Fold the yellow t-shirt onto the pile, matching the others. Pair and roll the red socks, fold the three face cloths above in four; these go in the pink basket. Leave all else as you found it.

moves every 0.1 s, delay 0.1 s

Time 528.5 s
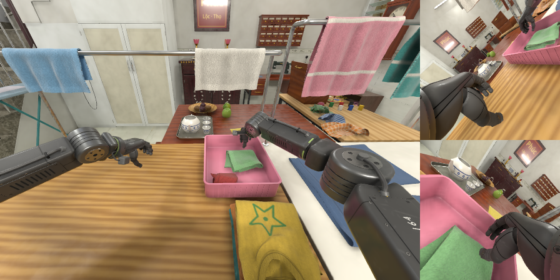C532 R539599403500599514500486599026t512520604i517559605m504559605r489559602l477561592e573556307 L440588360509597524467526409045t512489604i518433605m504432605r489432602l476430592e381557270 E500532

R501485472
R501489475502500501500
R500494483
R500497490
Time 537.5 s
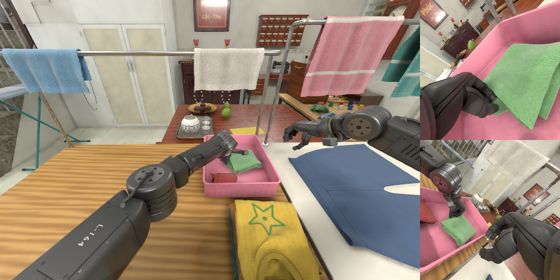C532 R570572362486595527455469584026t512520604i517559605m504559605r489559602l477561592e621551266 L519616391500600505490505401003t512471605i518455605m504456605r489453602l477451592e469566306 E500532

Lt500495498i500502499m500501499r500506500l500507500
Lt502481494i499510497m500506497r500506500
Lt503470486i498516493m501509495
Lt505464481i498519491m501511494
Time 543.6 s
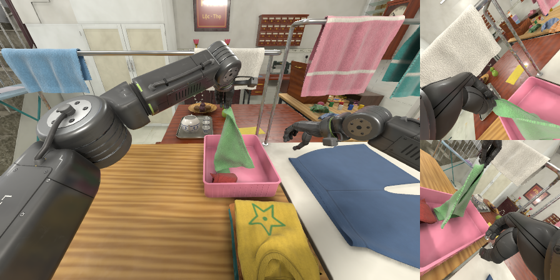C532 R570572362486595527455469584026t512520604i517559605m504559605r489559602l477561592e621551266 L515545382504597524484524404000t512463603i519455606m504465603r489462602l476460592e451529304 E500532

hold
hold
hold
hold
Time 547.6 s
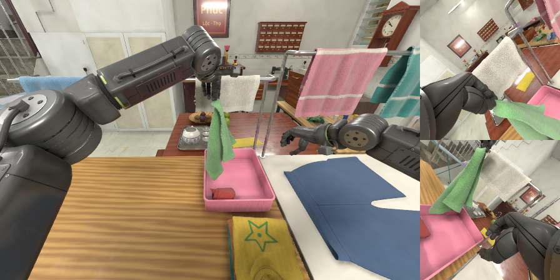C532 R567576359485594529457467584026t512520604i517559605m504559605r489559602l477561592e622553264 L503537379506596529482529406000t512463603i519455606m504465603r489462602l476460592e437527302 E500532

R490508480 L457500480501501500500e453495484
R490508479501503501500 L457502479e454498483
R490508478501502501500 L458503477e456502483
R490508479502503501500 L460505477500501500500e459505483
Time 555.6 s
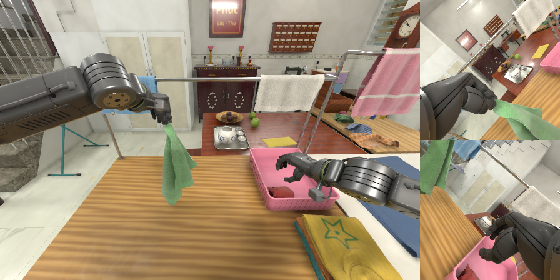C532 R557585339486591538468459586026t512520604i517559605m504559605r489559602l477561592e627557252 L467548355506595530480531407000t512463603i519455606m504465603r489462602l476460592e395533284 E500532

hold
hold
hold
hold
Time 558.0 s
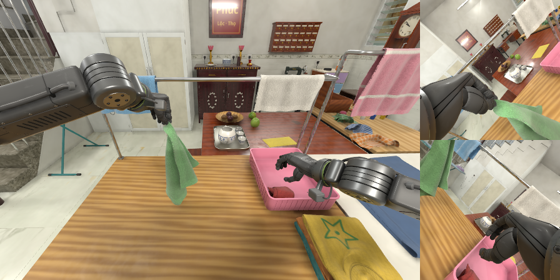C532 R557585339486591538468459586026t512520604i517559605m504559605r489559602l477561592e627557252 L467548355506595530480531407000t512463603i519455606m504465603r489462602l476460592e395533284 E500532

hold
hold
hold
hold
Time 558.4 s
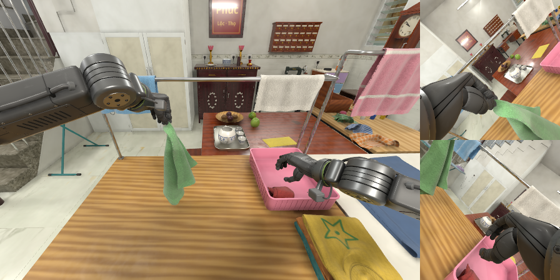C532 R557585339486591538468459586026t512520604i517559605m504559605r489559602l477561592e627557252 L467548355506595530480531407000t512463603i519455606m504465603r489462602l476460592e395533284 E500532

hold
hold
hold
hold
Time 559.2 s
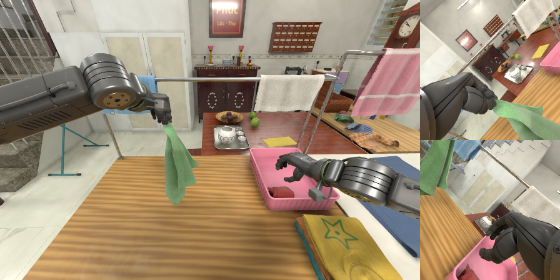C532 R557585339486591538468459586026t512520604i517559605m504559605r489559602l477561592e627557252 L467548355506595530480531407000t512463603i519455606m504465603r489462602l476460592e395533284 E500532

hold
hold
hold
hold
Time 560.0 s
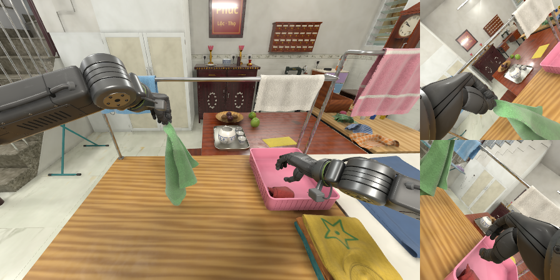C532 R557585339486591538468459586026t512520604i517559605m504559605r489559602l477561592e627557252 L467548355506595530480531407000t512463603i519455606m504465603r489462602l476460592e395533284 E500532

hold
hold
hold
hold
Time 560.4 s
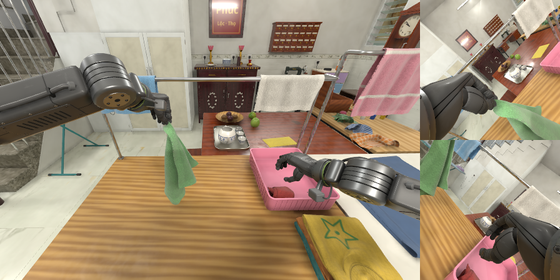C532 R557585339486591538468459586026t512520604i517559605m504559605r489559602l477561592e627557252 L467548355506595530480531407000t512463603i519455606m504465603r489462602l476460592e395533284 E500532

hold
hold
hold
hold
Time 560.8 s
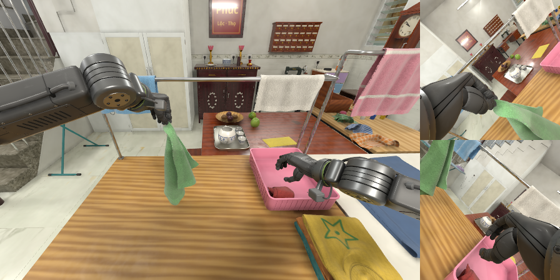C532 R557585339486591538468459586026t512520604i517559605m504559605r489559602l477561592e627557252 L467548355506595530480531407000t512463603i519455606m504465603r489462602l476460592e395533284 E500532

hold
hold
hold
hold
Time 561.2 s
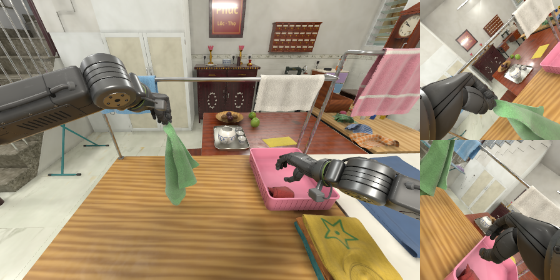C532 R557585339486591538468459586026t512520604i517559605m504559605r489559602l477561592e627557252 L467548355506595530480531407000t512463603i519455606m504465603r489462602l476460592e395533284 E500532

hold
hold
hold
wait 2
R499494499e500495501 L499494499e500495501
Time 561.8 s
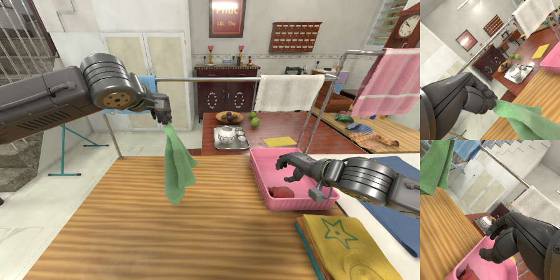C532 R557585339486591538468459586026t512520604i517559605m504559605r489559602l477561592e627557252 L467548355506595530480531407000t512463603i519455606m504465603r489462602l476460592e395533284 E500532

R499486499e500487501 L499486499e500487501
R499476499e500477501 L499476499e500477501
R500468499e500470501 L500469498e501470500
R500462498e500468501 L500463498e502467500
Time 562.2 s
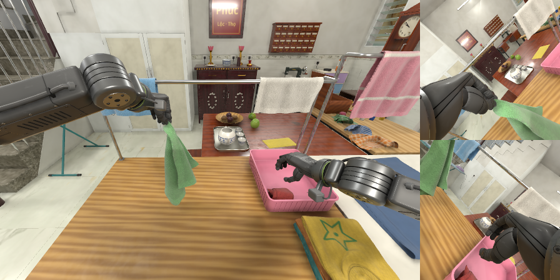C532 R557585339486591538468459586026t512520604i517559605m504559605r489559602l477561592e627557252 L467548355506595530480531407000t512463603i519455606m504465603r489462602l476460592e395533284 E500532

R500464499e500469501 L500464498e502469501
R500466499e500470501 L499466499e501470501
R499469499e500470502 L499468499e501470501
R499471499e500470501 L499470499e500471501
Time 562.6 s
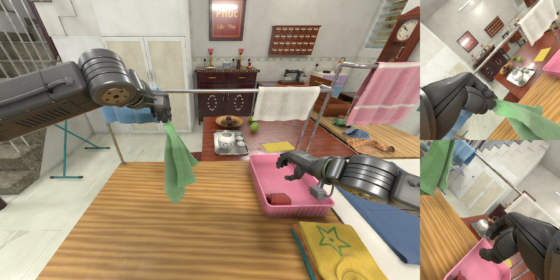C532 R557583340486591538468459586026t512520604i517559605m504559605r489559602l477561592e627556252 L468546354506595530480531407000t512463603i519455606m504465603r489462602l476460592e396532284 E500532

R499476499e500471501 L499475499e499472500
R499484499e500479501
hold
hold
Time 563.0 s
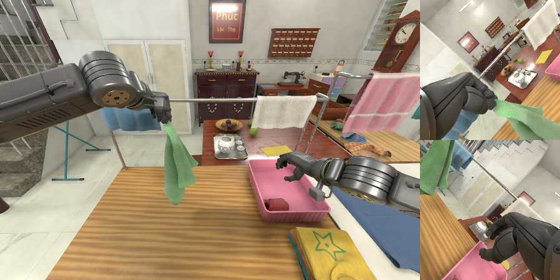C532 R557584340485591538468459586026t512520604i517559605m504559605r489559602l477561592e627556252 L467547355506595530480531407000t512463603i519455606m504465603r489462602l476460592e395533284 E500532

R500498499
hold
L500498498
hold
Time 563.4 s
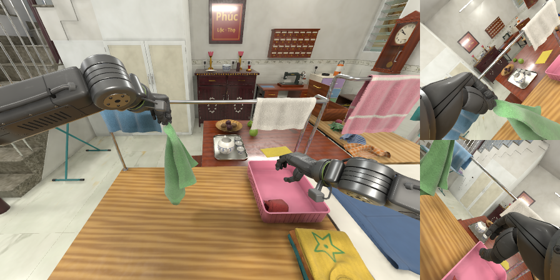C532 R557585339485591538468459586026t512520604i517559605m504559605r489559602l477561592e627556252 L467548355506595530480531407000t512463603i519455606m504465603r489462602l476460592e395533284 E500532

hold
hold
R495500501503500501500t500495500i500505500m500505500r500506500l500506500 L499498499501499500500
R489500502507500502500t500489500i500511500m500511500r500510500l500511500 L499497498501497500500e502494499
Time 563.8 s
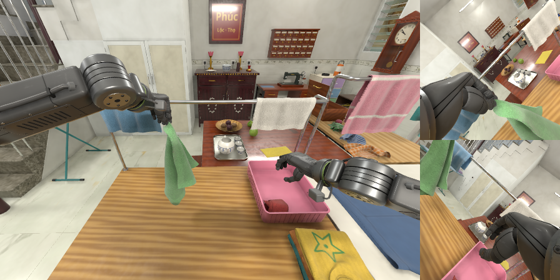C532 R557585339486591538468459586026t512520604i517559605m504559605r489559602l477561592e627556252 L468548355506595530480531407000t512463603i519455606m504465603r489462602l476460592e395533284 E500532

R481500504512500504500t500487500i500514500m500513500r500514500l500513500 L499496498502494499500e503491498
R474501505516500505500i500510500 L499494498503492499500e503488497
R469501504518500507500m500505500 L499494498504491499500e505487498
R466502503519500507500l500501500 L499493498504490499500e506486498
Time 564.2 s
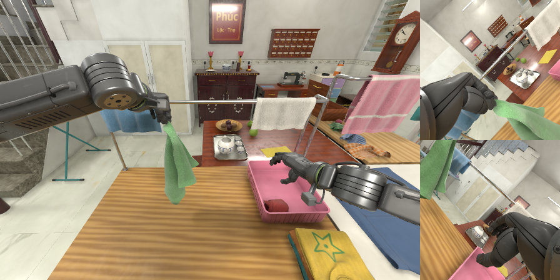C532 R553585341483587547470450581051t512508604i518572605m504571605r489572603l477574592e626558254 L467547354505595532485532407000t512463603i519455606m504465603r489462602l476460592e396531283 E500532

R464503500520500508500 L500493498504490499500e507486499
R464504499521500508500 L500492498504490500500e508485499
R463506497521499508500 L500491498504490500500e509484499
R463509497521499508500 L500491498504489500500e510483499
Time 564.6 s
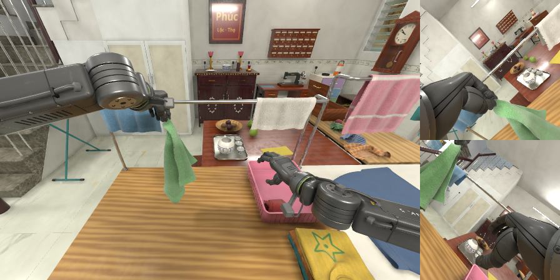C532 R542586343477574563475433569055t512506604i518573605m504573605r489574602l477575592e624563261 L467545354503593536495536407000t512463603i519455606m504465603r489462602l476460592e398526283 E500532

R462511497521499507500 L500491498504489500500e511483499
R462513497521500508500 L500491498505489500500e512483499
R462513496521500508500 L500492498504490500500e512484499
R463513495521500508500 L500493498504491501500e511485499
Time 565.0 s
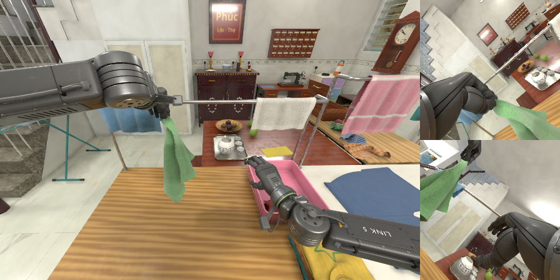C532 R531589343472556578480417553055t512506604i518573605m504573605r489574602l477575592e618574269 L467542354498592540505540409000t512463603i519455606m504465603r489462602l476460592e401521282 E500532

R464512493521500507500 L500493498503492501500e511485498
R464512492521500507500 L500494498503493501500e511486498
R464513490520500507500 L500494498503493500500e511486497
R463513488520499507500 L500494498503493500500e511486497
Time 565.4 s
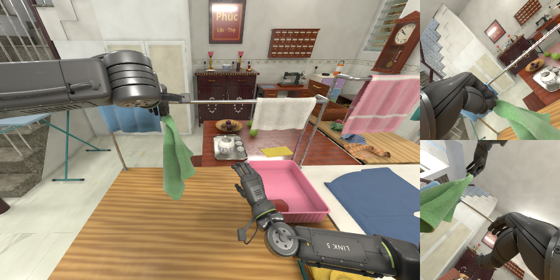C532 R520592342468536588488407533055t512506604i518573605m504573605r489574602l477575592e609587276 L467540354494590543513544411000t512462603i519455606m504465603r489462602l476460592e404516281 E500532

R462512487520499508500e461542507 L500495498502493500500e511485497
R462511487521499508500e457546500 L501496498502494500500e512485496
R460511488520500508500e453550494 L501498499502495501500e511486496
R459511488520500507500e449549491
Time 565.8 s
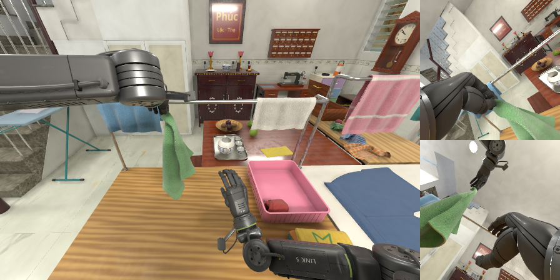C532 R508596339466514593496401513055t512506604i518573605m504573605r489574602l477575592e597599279 L467539354490589545520546413000t512462603i519455606m504465603r489462602l476460592e407512280 E500532

R456511489520500507500e445545490
R455511489520500507500e442540490 L499499498500499500500
R459509490517500506500e446532490 Le502497498
R466507491514500505500e455524491
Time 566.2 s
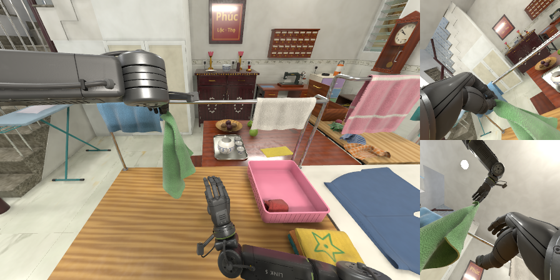C532 R495598336466490593503400491055t512506604i518573605m504573605r489574602l477575592e581614276 L467539354488588546521547414000t512462603i519455606m504465603r489462602l476460592e409509279 E500532

R478504493e471514493
Re484507497
hold
hold
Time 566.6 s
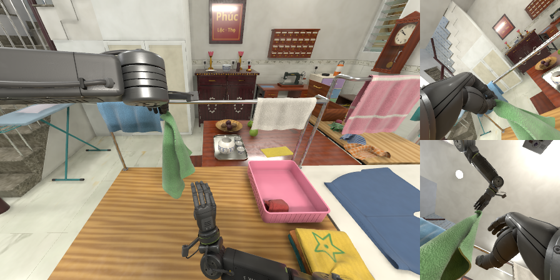C532 R487600334467478592508402479055t512506604i518573605m504573605r489574602l477575592e570620273 L467539354489588545522547414000t512462603i519455606m504465603r489462602l476460592e409509279 E500532

L501499499
L501499499
hold
hold
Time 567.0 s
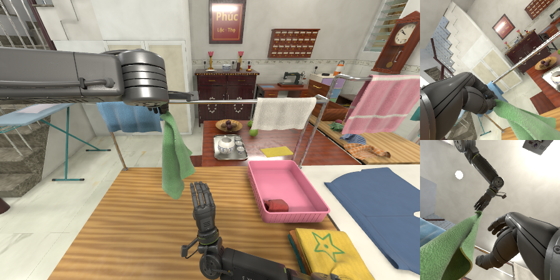C532 R486600334466478592508403479055t512506604i518573605m504573605r489574602l477575592e570620273 L467539354489588545522547414000t512462603i519455606m504465603r489462602l476460592e409509279 E500532

R501499499
R502499499 L502499499
hold
hold
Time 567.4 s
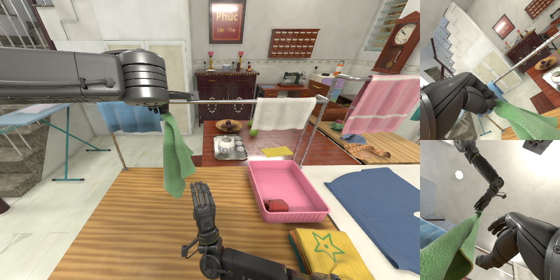C532 R487600334466478592508403479055t512506604i518573605m504573605r489574602l477575592e570620273 L467539354489588545522547414000t512462603i519455606m504465603r489462602l476460592e410509279 E500532

hold
hold
hold
hold
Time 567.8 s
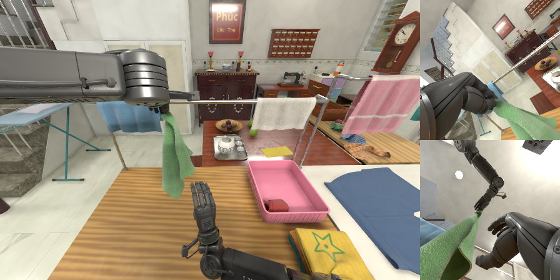C532 R487600334466478592508403479055t512506604i518573605m504573605r489574602l477575592e570620273 L468539354489588545522547414000t512462603i519455606m504465603r489462602l476460592e410509279 E500532

hold
hold
hold
hold
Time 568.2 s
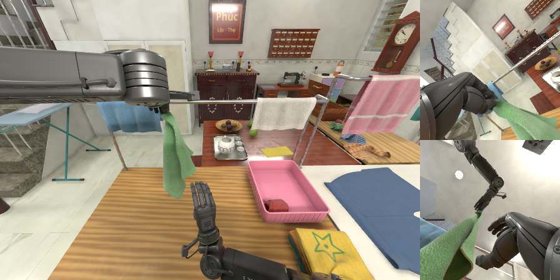C532 R487600334466478592508403479055t512506604i518573605m504573605r489574602l477575592e570620273 L468539354489588545522547414000t512462603i519455606m504465603r489462602l476460592e410509279 E500532

hold
hold
hold
hold
hold
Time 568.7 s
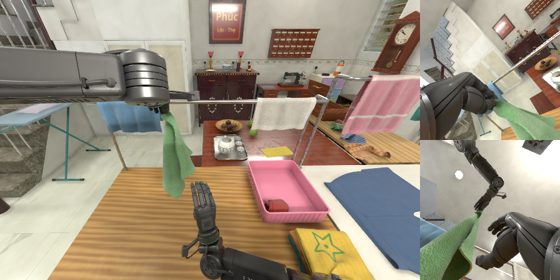C532 R487600334466478592508403479055t512506604i518573605m504573605r489574602l477575592e570620273 L468539354489588545522547414000t512462603i519455606m504465603r489462602l476460592e410509279 E500532

hold
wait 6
R499499501501500500500
R497498504e493503499
R495497507502500501500e489503499
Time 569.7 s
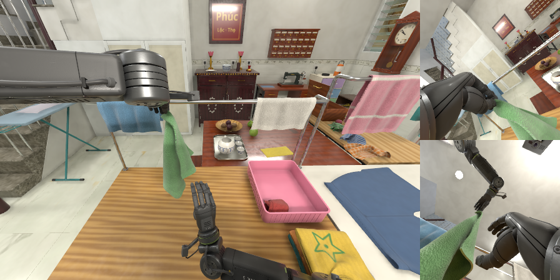C532 R487600334466477591508403479055t512506604i518573605m504573605r489574602l477575592e570620273 L468539354489588545522547414000t512462603i519455606m504465603r489462602l476460592e410509279 E500532

R493497510502500501500e486503500
R492497512502500501500e485501504
R491497513502500501500e485499507
R492496514502500501500e485497509
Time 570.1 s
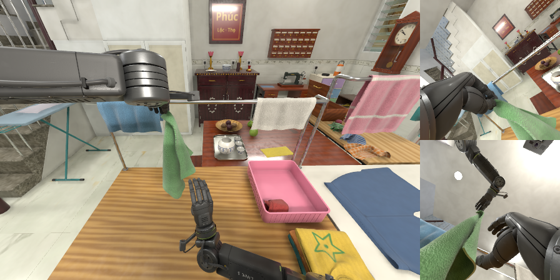C532 R484599337467475591509403477055t512506604i518573605m504573605r489574602l477575592e566621273 L468539354489588545522547414000t512462603i519455606m504465603r489462602l476460592e410509279 E500532

R492496514503500501500
R492497514
R492497514502500500500
R492498516
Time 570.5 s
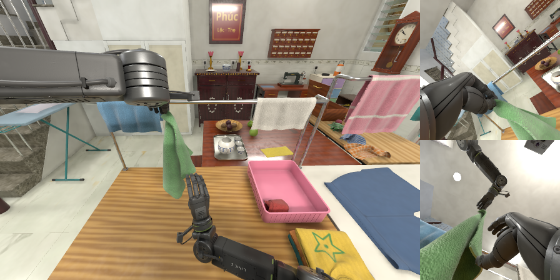C532 R482598342467472590510404474055t512506604i518573605m504573605r489574602l477575592e562620276 L468539354489588545522547414000t512462603i519455606m504465603r489462602l476460592e410509279 E500532

R492497516501500500500
R493498515
R494496513
R496493510
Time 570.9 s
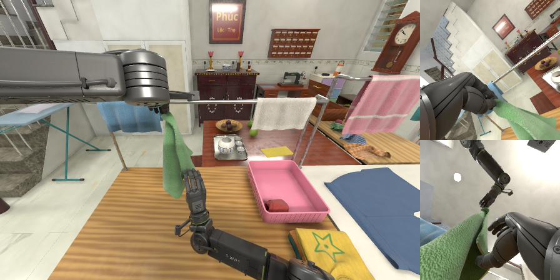C532 R479597347467471590510404473055t512506604i518573605m504573605r489574602l477575592e557618279 L468539354489588545522547414000t512462603i519455606m504465603r489462602l476460592e410509279 E500532

R498489506498500499500
R501484503495500498500
R502482500492500497500e513498502
R503484498492500497500
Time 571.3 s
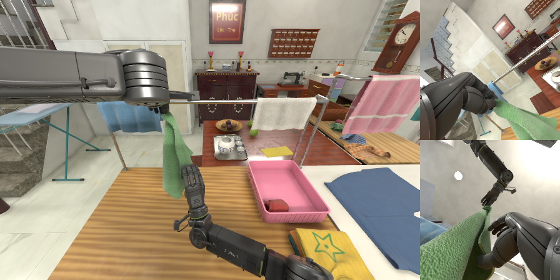C532 R478594349467474591509403476055t512506604i518573605m504573605r489574602l477575592e557617281 L468539354489588545522547414000t512462603i519455606m504465603r489462602l476460592e410509279 E500532

R503487497493500498500
R503491498495500498500
R502495498
hold
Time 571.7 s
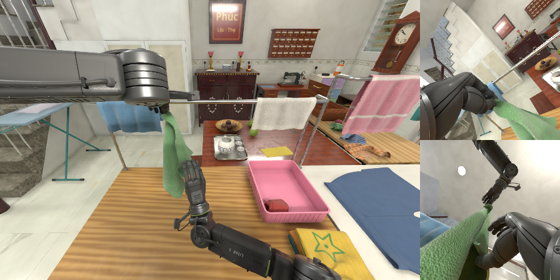C532 R479591349466482592506402483055t512506604i518573605m504573605r489574602l477575592e560617281 L468539354489588545522547414000t512462603i519455606m504465603r489462602l476460592e410509279 E500532

hold
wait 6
R502498497
R504498494499500500500
R505498492
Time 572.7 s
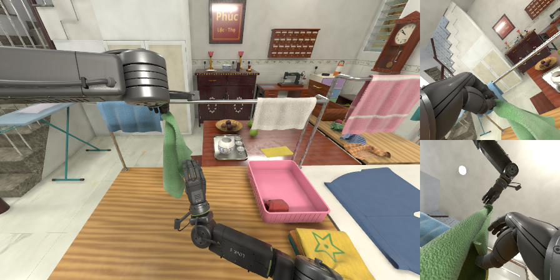C532 R479590349466483592506401484055t512506604i518573605m504573605r489574602l477575592e561617280 L468539354489588545522547414000t512462603i519455606m504465603r489462602l476460592e410509279 E500532

R506498491498499500500
R506498491
R506497491498500500500
hold
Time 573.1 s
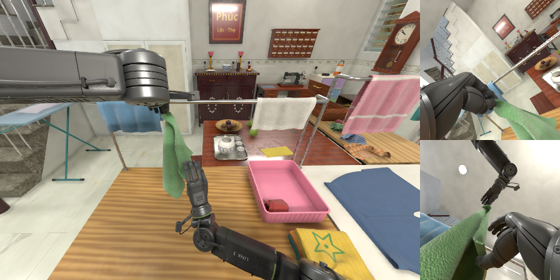C532 R481590347465485593505401486055t512506604i518573605m504573605r489574602l477575592e563618279 L468539354489588545522547414000t512462603i519455606m504465603r489462602l476460592e410509279 E500532

hold
hold
hold
hold
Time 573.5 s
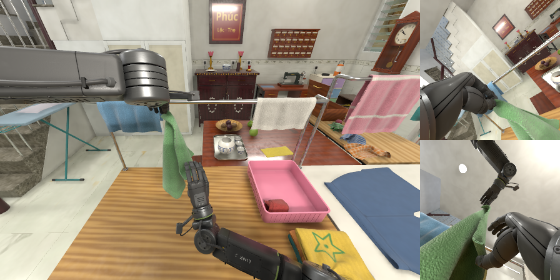C532 R481590346466486593505401487055t512506604i518573605m504573605r489574602l477575592e565618278 L468539354489588545522547414000t512462603i519455606m504465603r489462602l476460592e410509279 E500532

R501501499t500506500i500495500m500496500r500496500l500496500
R501502499m500495500
R501503499t500506500i500495500m500495500r500495500l500496500
R501504498499500499500t500505500i500495500m500495500r500495500l500496500
